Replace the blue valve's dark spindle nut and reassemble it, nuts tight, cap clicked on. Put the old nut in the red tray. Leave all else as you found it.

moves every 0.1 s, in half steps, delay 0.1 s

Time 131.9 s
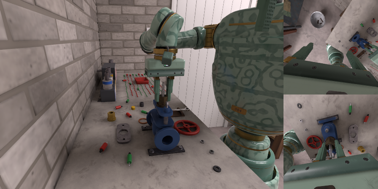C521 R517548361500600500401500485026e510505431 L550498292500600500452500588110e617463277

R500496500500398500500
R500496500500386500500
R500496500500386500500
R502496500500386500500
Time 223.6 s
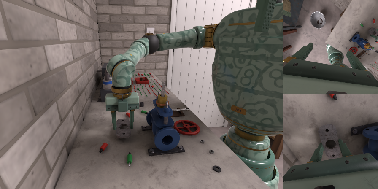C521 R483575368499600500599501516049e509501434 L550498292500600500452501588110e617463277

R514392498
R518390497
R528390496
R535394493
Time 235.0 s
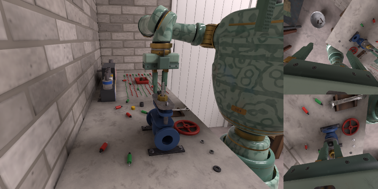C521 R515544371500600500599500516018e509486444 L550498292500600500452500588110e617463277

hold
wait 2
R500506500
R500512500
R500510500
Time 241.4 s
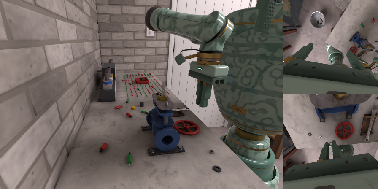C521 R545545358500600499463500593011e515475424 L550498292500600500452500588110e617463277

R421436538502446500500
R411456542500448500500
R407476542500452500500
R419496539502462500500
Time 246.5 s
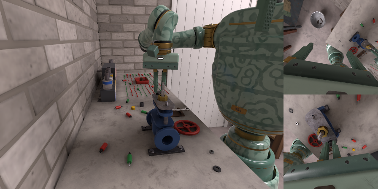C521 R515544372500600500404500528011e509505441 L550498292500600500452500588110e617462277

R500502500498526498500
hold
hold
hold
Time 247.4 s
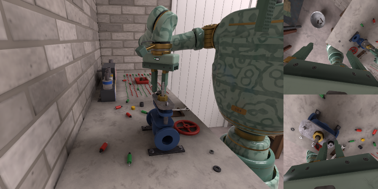C521 R515545371500600500418500557023e509509440 L550498292500600500452501588110e617463277

R500498502500426500500
R500498502500394500500
R502496502500382500500
R502498500500380502500
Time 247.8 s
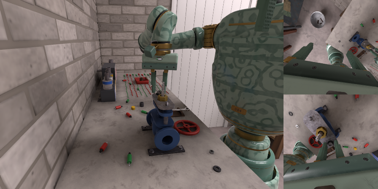C521 R515545372500600500401500513023e509506441 L550498292500600500452501588110e617463277

R502498500500382502500e499476504
R500498502500382500500
R500498502502382500500
R500498500500382500500
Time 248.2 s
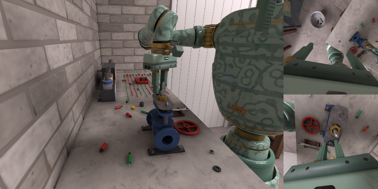C521 R515544372500600500436500423023e508498443 L550498292500600500452500588110e617463277

R502498500500382500500
R502500500500380500500
R502500500500380500500
R500498502500382500500
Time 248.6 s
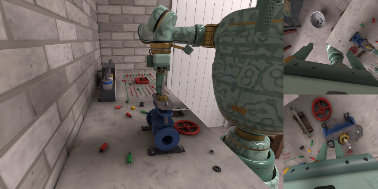C521 R515544371500600500509500400023e508493443 L550498292500600500452501588110e617463277

R500498502500382500500
R500498500500382500500
R502498500500382500500
R502498500500380500500
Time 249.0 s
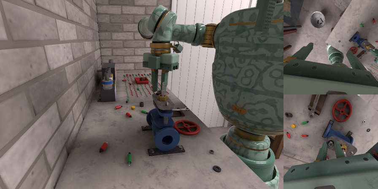C521 R515544371500600500583500445023e509488443 L550498292500600500452501588110e617463277

R502500502500380500500
R500500502500382500500
R500498500500382500500
R500498500500382500500
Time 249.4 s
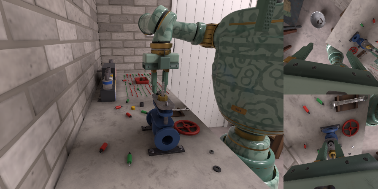C521 R515544372500600500595500531023e509483443 L550498292500600500452501588110e617463277

R500498500500382500500
R502500502500380500500
R502498502500380500500
R500500502500382502500
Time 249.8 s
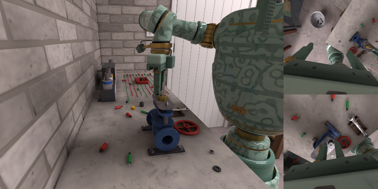C521 R515544371500600500535500594023e510479443 L550498292500600500452501588110e617463277

R500498500500382502500
R500498500502380500500
R500498500502380500500
R500500500500408500500
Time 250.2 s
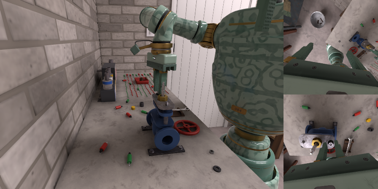C521 R515544371500600500449500586023e511476443 L550498292500600500452501588110e617463277

R502500502500456500500
hold
hold
hold
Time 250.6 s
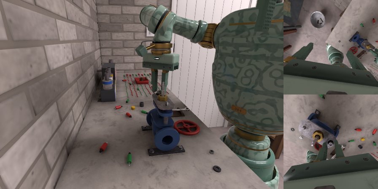C521 R515544372500600500418500557023e511475442 L550498292500600500452500588110e617463277

hold
R500498500500500500476
hold
hold
hold
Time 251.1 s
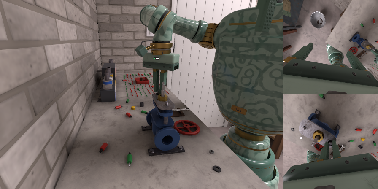C521 R515544371500600500418500557012e511475442 L550498292500600500452500588110e617463277

R500500502500526500500
R500500502500574500500
R500500502500608500500
R502500500500618500500
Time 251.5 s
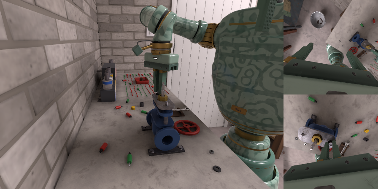C521 R515544371500600500444500583011e511476442 L550498292500600500452500588110e617463277

R502500500500620500500
R502500500498618500500e495520505
R502500500498618500500
R502500500498620500500
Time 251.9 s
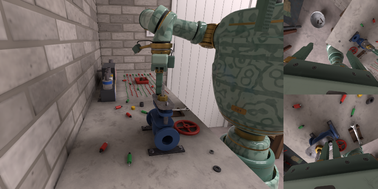C521 R515544372500600500529500596011e510479443 L550498292500600500452501588110e617463277

R502500500498620500500
R502500500498618500500
R502500498498618500500
R500500498498620500500
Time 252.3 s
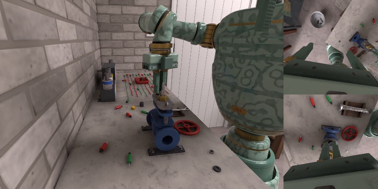C521 R515544372500600500593500537011e509482443 L550498292500600500452501588110e617463277

R500500498498620500500e496528501
R500500498498618500500
R500500498498618500500
R500500498498618500500
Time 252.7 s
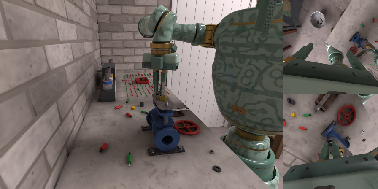C521 R515544372500600500587500450011e509487443 L550498292500600500452501588110e617463277

R500500498498618500500
R500500498498620500500
R498500500498620500500
R498500500498618502500
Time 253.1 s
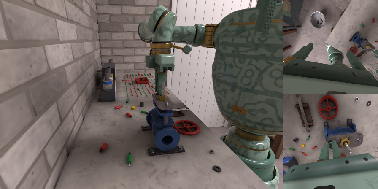C521 R515545372501600500515500401011e508492443 L550498292500600500452500588110e617463277

R498500500500618502500
R498500500500620500500
R498500500498620500500e501536496
R498500500498618500500
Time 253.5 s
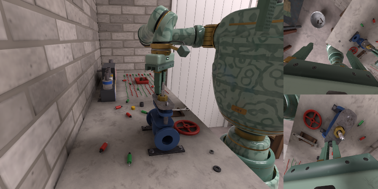C521 R515545372500600500432500427011e508498443 L550498292500600500452500588110e617463277

R498500500498618500500
R500500502498620500500
R500500502500620500500
R500500502500618500500
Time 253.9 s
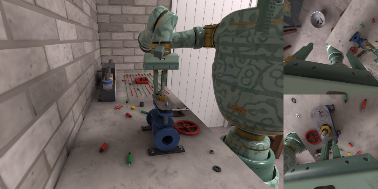C521 R515545372500600500400500508011e509505442 L550498292500600500452500588110e617463277

R500500502500592500500e505532491
R500500502500544500500
hold
hold
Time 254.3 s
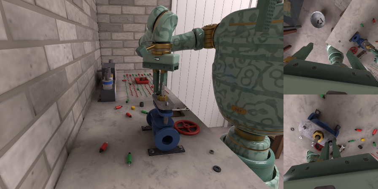C521 R515545372500600500418500557011e509510440 L550498292500600500452500588110e617463277

hold
hold
R500500502500500500512
hold
hold
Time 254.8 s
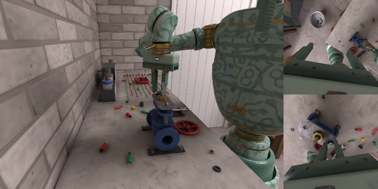C521 R515545372500600500419500558023e510510440 L550498292500600500452501588110e617463277

hold
R502498500500472500500
R502498500500424500500
R500498500500392500500
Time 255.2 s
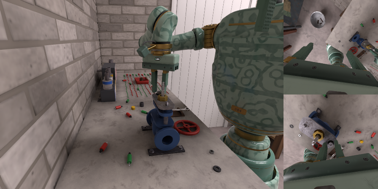C521 R515545372500600500410500544023e509510440 L550498292500600500452501588110e617463277

R500498500500382500500
R500498500500382500500
R502498502500382500500
R502498502500382500500
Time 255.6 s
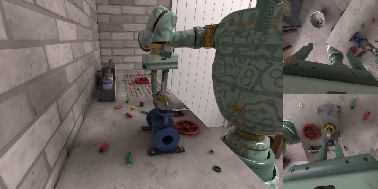C521 R515545372500600500409500459023e508503442 L550498292500600500452501588110e617463277

R500498500500380500500
R500498500500380500500
R502500500500382500500
R502500502500382500500
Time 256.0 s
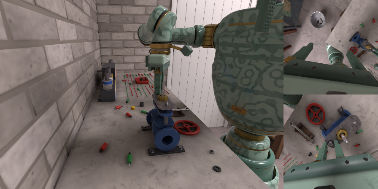C521 R515545372500600500476500403023e508496443 L550498292500600500452501588110e617463277

R502498502500382500500
R500498500500382500500
R500498500500382502500
R502498500500382500500
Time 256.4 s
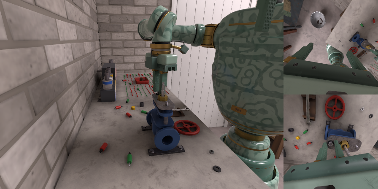C521 R515545371500600500569500428023e508489443 L550498292500600500452501588110e617463277

R502498502500380500500
R500498500500380500500
R500500500500382500500
R502500500500382500500
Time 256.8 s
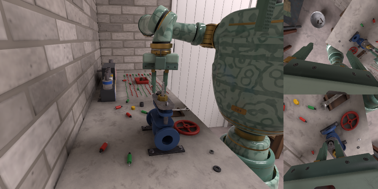C521 R515545371500600500600500498023e509485443 L550498292500600500452501588110e617463277

R502498502500382500500
R500498502500380500500
R500498500500380500500
R500500500500382500500
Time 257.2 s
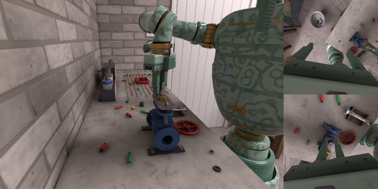C521 R515545371500600500555500584023e510480443 L550498292500600500452501588110e617463277

R500498502500382500500
R500498502500380500500
R500498500502380502500
R500500500502382502500
